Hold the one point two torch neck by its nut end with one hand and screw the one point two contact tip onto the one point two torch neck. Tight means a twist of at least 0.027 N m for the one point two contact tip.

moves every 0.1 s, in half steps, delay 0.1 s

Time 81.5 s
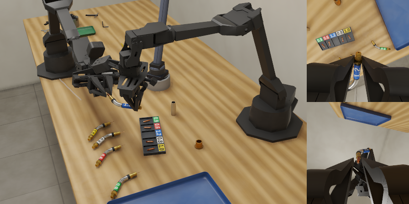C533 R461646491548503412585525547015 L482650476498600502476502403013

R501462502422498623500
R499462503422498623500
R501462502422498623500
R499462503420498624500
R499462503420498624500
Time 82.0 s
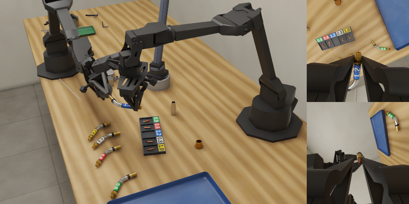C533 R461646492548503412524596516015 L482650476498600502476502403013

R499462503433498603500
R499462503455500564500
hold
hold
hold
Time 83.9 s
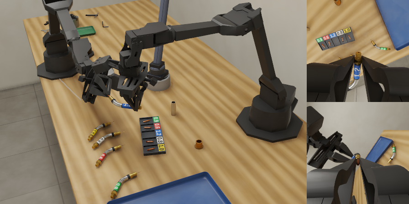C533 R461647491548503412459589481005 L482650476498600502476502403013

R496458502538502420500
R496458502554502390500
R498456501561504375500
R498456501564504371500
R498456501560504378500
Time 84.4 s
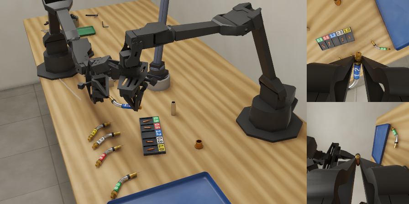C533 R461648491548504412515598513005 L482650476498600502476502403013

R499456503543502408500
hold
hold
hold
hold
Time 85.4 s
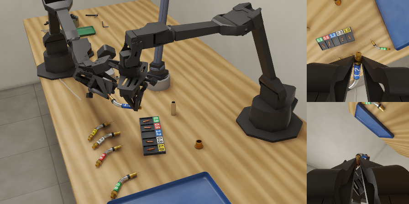C533 R461648491548505412576547544005 L482650476498600502476502403013

hold
hold
R498454501493500492525
hold
hold
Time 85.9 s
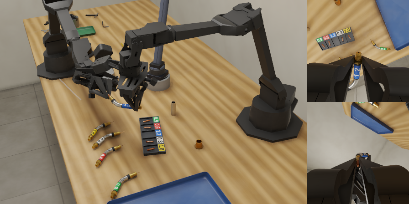C533 R461648491548505412579542545009 L482650476498600502476502403013

hold
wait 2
R496450505491500496500
R492444511490500499500
R486440519
R479438528
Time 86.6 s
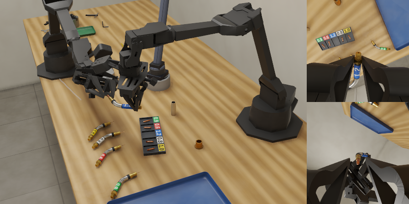C533 R461649492548505413578542546030 L482650476498600502476502403013

R471434539489502497500
R464436550
R459436562489502497536
R458434569
R461434565490500494500
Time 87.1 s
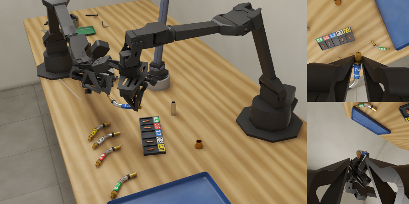C533 R457647498548506412578543545031 L482650476498600502476502403013

R466438555
R475442541
hold
hold
hold
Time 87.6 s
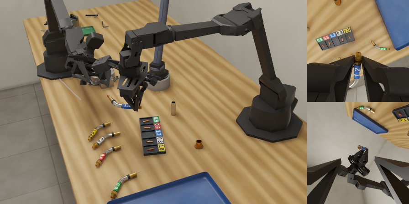C533 R452644507548505412578544545066 L482650476498600502476502403013

hold
L493488495496508505500
L485498490496518505500
L478510485496538505500
L471524480495554503500
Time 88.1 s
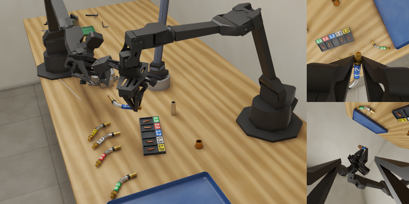C533 R452644508548505412578544545066 L482651475499600502471501404013

L466532475495568503500
L464540472493576504500
L461544471493582504500
L460546469495584503500
L458546469495584503500
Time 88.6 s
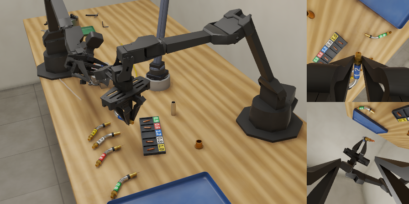C533 R452644508548505412578544545066 L475661471500600500425500434013

L458546469495584503500
L457544467495584503500
L458544469494584501500
L458544469496584500500
L459546472496584500500
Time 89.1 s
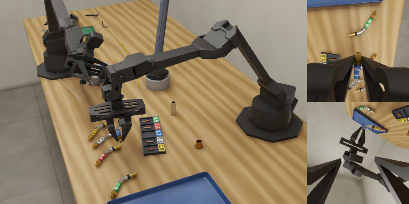C533 R452644508548505412578544545066 L469672467501600499402501481013

L460546474497582499500
L463548475497578499500
L462552473496566502500
L465556474496552502500
L469556476496532505500
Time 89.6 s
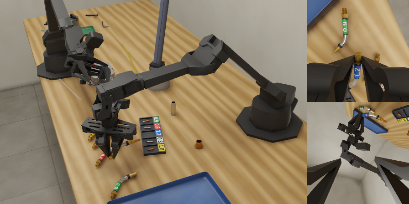C533 R452644508548505412578544545066 L463684463503600497406504534013

L475554480497518504500
L482546485
L490534490
L491518491497500504500
L494508494
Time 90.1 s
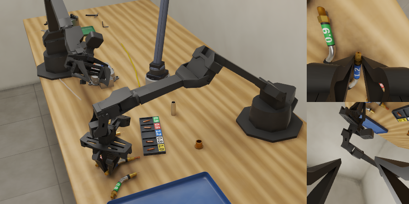C533 R452644508548505412578544545066 L460696461503600497410504544013

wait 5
L494470497497500506500
hold
hold
hold
L492470498497500506523
hold
L492470498
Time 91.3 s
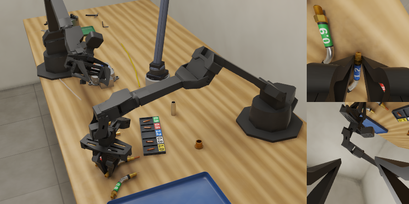C533 R452644508548505412578544545066 L460697461503600497410504544018

hold
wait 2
L490462499
L486442496496500509500
L485418494495500512500
L488394495493500513500
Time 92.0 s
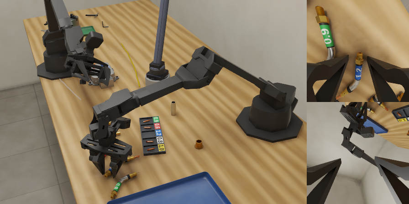C533 R452644508548505412578544545066 L460696460504600496410505544036

L495370498493500513530
L500340504
L506318511
L512312514494502515500
L516320516
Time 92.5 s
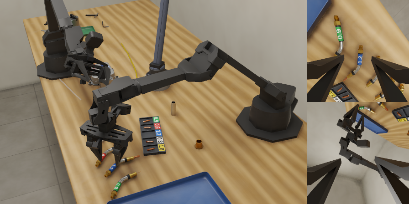C533 R452644508548505412578544545066 L462683461504600496410505544058

L516342512
L512370509
L506400506
hold
hold
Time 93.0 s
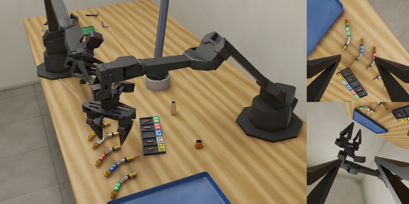C533 R452644508548505412578544545066 L465668463503600496410505544066

L496434502
hold
hold
hold
hold
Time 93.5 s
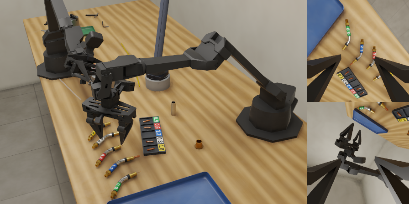C533 R452644508548505412578544545066 L465667463503600496410505544066

hold
hold
hold
hold
hold
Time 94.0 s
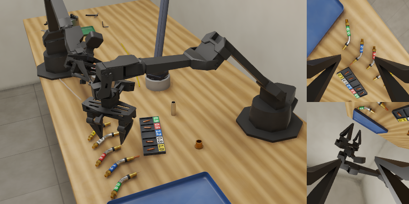C533 R452644508548505412578544545066 L465667463503600496410505544066

done
